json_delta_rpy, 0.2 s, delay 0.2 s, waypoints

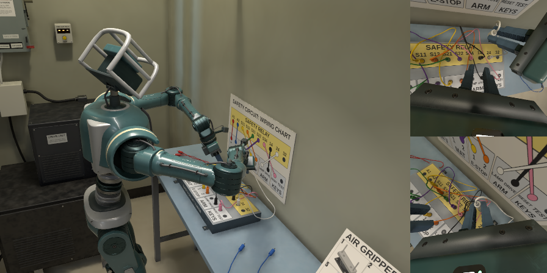R 542 -106 1040, 49 47 -73, 81 -55 19, 12. L 459 -52 1058, 40 -27 -88, -27 -95 17, 21. Base. Camera -130 -1184 1774, 37 83 -42, 92 -39 3

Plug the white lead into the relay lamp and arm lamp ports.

{"right": {"position": {"x": -99.9, "y": 20.7, "z": 0.0}, "rotation": {"roll": 3.1, "pitch": 2.7, "yaw": -10.9}, "grip": 0.00}, "left": {"position": {"x": -20.1, "y": 106.3, "z": 20.0}, "rotation": {"roll": -4.0, "pitch": 6.3, "yaw": -1.6}}, "base": {"forward": -0.1, "left": 0.4, "turn_left": 0.0}}
